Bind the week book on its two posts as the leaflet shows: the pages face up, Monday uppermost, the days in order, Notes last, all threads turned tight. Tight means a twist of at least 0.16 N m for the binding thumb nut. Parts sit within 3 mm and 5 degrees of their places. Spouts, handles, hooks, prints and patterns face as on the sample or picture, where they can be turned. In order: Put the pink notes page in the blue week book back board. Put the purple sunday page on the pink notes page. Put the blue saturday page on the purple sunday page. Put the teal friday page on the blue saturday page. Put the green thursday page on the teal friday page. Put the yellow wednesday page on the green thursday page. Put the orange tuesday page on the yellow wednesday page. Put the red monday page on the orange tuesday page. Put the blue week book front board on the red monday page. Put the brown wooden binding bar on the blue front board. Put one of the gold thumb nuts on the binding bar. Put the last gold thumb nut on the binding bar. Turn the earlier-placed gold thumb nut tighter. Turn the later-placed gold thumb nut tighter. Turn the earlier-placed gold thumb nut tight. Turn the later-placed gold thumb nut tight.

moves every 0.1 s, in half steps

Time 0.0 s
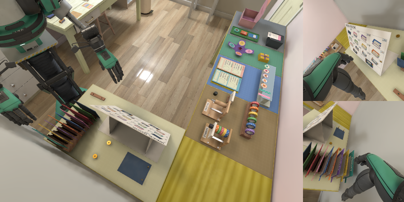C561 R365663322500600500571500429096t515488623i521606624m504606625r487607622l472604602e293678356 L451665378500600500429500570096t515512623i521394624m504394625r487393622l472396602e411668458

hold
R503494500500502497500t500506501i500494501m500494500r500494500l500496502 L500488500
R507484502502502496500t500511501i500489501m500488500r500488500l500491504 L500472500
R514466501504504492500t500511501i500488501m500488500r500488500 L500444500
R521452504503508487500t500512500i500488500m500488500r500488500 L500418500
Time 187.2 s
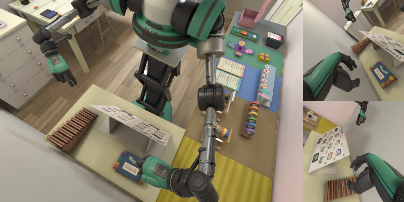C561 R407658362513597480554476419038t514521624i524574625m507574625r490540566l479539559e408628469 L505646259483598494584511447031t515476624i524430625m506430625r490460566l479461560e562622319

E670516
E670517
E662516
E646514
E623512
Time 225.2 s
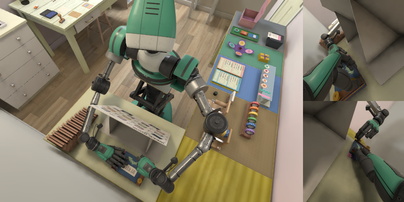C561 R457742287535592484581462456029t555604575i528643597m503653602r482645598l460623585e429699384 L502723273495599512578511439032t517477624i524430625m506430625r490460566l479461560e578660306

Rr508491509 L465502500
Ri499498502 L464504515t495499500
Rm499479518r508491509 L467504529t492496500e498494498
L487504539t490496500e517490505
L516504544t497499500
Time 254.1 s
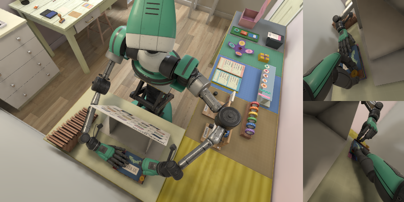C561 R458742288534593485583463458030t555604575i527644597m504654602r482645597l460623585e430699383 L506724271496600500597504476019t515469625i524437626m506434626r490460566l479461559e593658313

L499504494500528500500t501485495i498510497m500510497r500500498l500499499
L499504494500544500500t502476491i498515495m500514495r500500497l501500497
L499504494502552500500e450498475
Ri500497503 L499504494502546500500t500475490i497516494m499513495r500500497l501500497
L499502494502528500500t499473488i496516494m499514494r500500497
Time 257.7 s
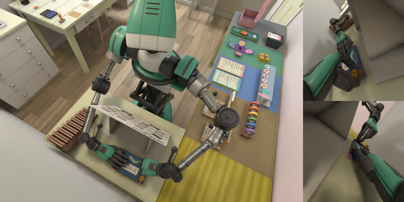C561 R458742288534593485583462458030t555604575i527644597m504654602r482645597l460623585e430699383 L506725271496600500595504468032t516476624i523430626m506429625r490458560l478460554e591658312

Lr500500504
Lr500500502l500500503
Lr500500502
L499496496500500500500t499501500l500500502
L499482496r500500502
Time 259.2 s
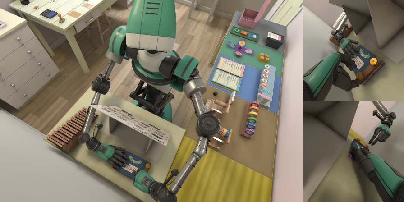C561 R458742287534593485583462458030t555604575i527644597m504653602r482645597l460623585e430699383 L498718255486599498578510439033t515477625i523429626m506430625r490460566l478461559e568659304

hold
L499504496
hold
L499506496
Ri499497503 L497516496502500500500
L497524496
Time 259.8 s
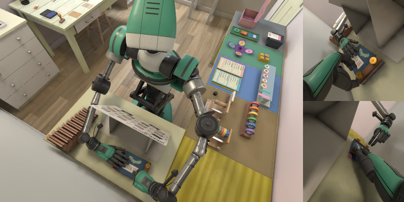C561 R458742288534593485583463458029t555604575i527643597m504653602r482644597l460623585e430699383 L498720255485599499578511439033t515477625i523429626m506430625r490460566l478461559e567660304

Rm498477519 L497528496
Rr501489511 L499524494
L499516496
hold
Ri500498503r501490510
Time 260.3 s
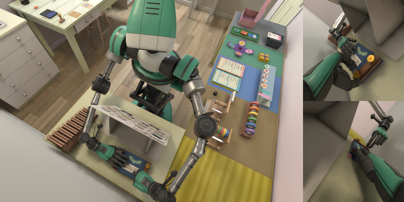C561 R458742287534593485583462458029t555604575i526643597m504653602r482645598l460623585e430699383 L498723255485599499578511439033t515477625i523429626m506430625r490460566l478461559e567662303

hold
L495502497
Ri500499502 L488502502
Ri500499501 L480504504
L473504497
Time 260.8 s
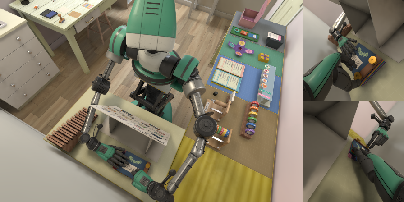C561 R458742287534593485583462458030t555604575i527643597m504653602r483645598l460623585e430699383 L495723256486599499578511439036t515480625i523429626m506430625r490460566l478461559e566662303

Rm497478519r500490510 L469504496t500498499
Ri500499501 L466504502t500495499
L466504515t501493499
L467504531t502491499e508490500
Ri500499500 L480504543t504492499
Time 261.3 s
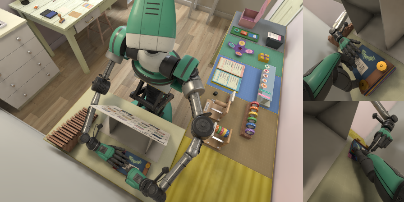C561 R458742288535593485582462458030t555604575i527643598m504653602r482645597l460623585e430699383 L488723260486599499578511438032t514476624i523429626m506430625r490460566l478461559e563662303

Ri500499500 L511504545
Ri500499500 L537504532500500500500t501501500
Ri500499500 L552504506t499503501
Ri500500498 L548502483
Ri500501497 L530504464
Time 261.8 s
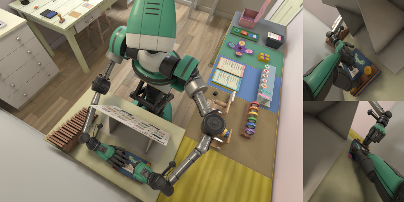C561 R458742288534593485583463458030t555604575i527643597m504653602r482645598l460623585e430699383 L497723263485599498578510438032t515477625i523429626m506430625r490460566l478461559e575660305

Ri500501496 L508504456
Ri501502495 L490504457
Ri501502495m498477519 L479502463e449500489
Ri500500499 L469502475e451500491
Ri500500502 L465502486t497498499e464508495
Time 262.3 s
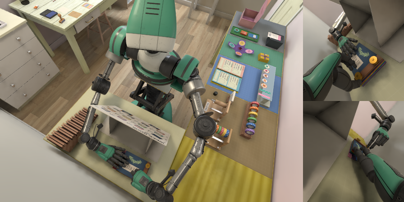C561 R458742288534593485583463458031t555604575i527646592m504654602r482645597l460623585e430699383 L495723255486599499578510439036t517481625i523429626m506430625r490460566l478461559e565661303

Ri500498504 L464504501t497495499e479512498
Ri500498503 L464504515t498492499
L466502533t500492499
Ri500499501 L480504543t502492499
Ri500500501m497476520 L509504545t503495499
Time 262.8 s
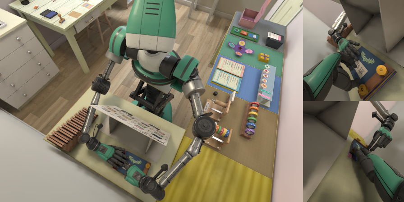C561 R458742288534593485583463458030t555604575i527644596m505654601r483645597l460623585e430699383 L488723262486599498578510438030t513474624i523429626m506430625r490460566l478461559e565663303

L537504532t502501500
Ri499499502 L552502506
Ri499499501 L548502483t500503501
L530504466
Rr500489510 L508504458
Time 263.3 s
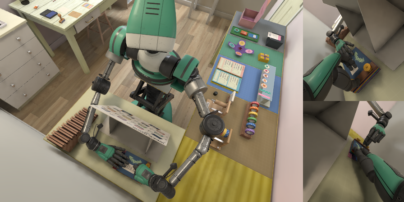C561 R458742288534593485583463458030t555604575i527644596m504654602r482645597l460623585e430699383 L498723262485599498578510438032t515476624i523429626m506430625r490460566l478461559e575663305

Ri500498502 L489502455e453498489
L478502461
Rr500489511 L468500473
L465504488t497498499
Rm498476519 L464504501t497495499
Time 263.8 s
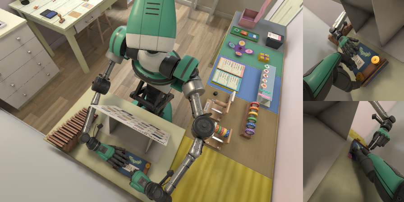C561 R458742287534593485583463458030t555604575i527644596m504654602r482645597l460623585e430699383 L494723255486599499578511439038t515483625i523429626m506430625r490460566l478461559e564663303

L464504515t498493499
L466502533t500492499
L480504543t502492499
Ri500498502 L509504545t504494499
Rm498476520 L537504532t502500500
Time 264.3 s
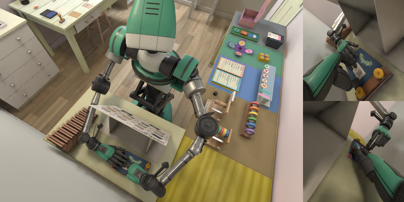C561 R458742287534593485583463458030t555604575i527644596m504653602r482645597l460623585e430699383 L490724264486599498578510438029t514473624i523429626m506430625r490460566l478461559e568663304

L550502507t501503501e549490511
Ri500498503r501489511 L548502483
L536502463
L517502452
Ri500498502 L496502446
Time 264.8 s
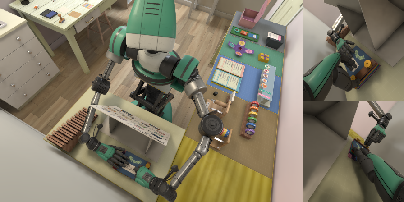C561 R458742288534593485582463458030t555604575i527644597m504653602r483645597l460623585e430699383 L499723260485599499578511438033t515477625i523429626m506430625r490460566l478461559e573662305

Ri500499501 L485504454
L487504474
Ri499498502m497476520
Rr500489511 L499502496
hold
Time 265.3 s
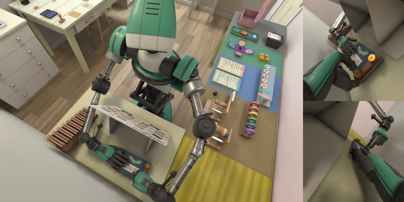C561 R458742288534593485583463458030t555604575i527643597m504653602r482645598l460623585e430699383 L497723254486599499578510438033t515477625i523429626m506430625r490460566l478461559e566663303

L498504498
L493504505
L485504509
L478502502
Rr500489510 L469502498
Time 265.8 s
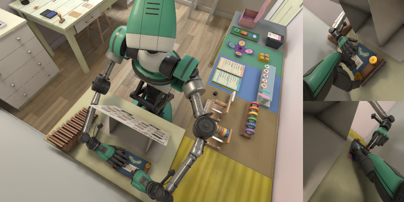C561 R458742288534593485583463458030t555604575i527643597m504653602r482645598l460623585e430699383 L495723255486599498578510439037t515481625i523429626m506430625r490460566l478461559e566663303

L466504502t500495499
L464504515e492494500
L465506531t502490499e506492501
Ri500498503 L478504543t505490499e525492503
L511506545e552494508
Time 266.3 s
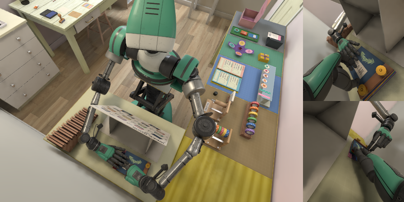C561 R458742288534593485583462458030t555604575i527644597m504653602r482645597l460623585e430699383 L488724262486599498578510438030t515474624i523429626m506430625r490460566l478461559e565662303

L537502532t501501500e564494514
L552504508e551498511
Ri500497503 L548502483e525500505
Rr501489511 L530504464e496502499
L508502456t500501500
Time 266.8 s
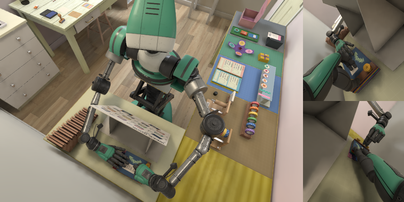C561 R458742288534593485583463458030t555604575i527643597m504653602r482644598l460623585e430699383 L498723262485599498578510438031t515476624i523429626m506430625r490460566l478461559e575662305

Ri500498502m498476520 L490502457
Rr500490510 L479504463
L470502473t498501500
L465504486t496499500
Ri500498502r501490510 L464504501t496496500
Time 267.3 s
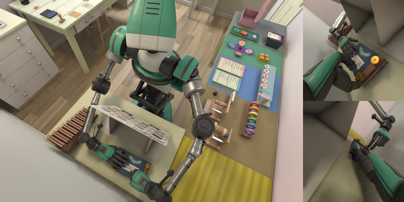C561 R458742287534593485582462458030t555604575i527643597m504653602r482645598l460623585e430699383 L493723255486599499578510439039t515483625i523429626m506430625r490460566l478461559e564663303

L464504515t497493499
Rm498476519 L466504533t500490499
L478504543t503490499
Ri500498502 L509504545t504493500e550488507
L537502534t502500500
